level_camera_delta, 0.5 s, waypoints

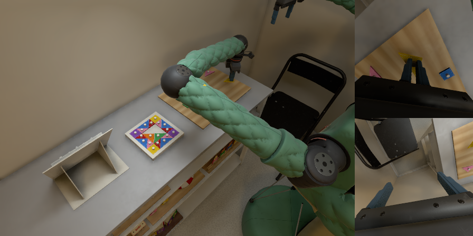R 550 606 1246, 0 100 0, -81 0 -58, 110. L 293 839 1036, 0 100 0, -3 0 -100, 11. Camera 912, 0 75 66, 100 1 0

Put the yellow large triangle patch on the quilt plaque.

R500500500500500500500 L353501376500566500497
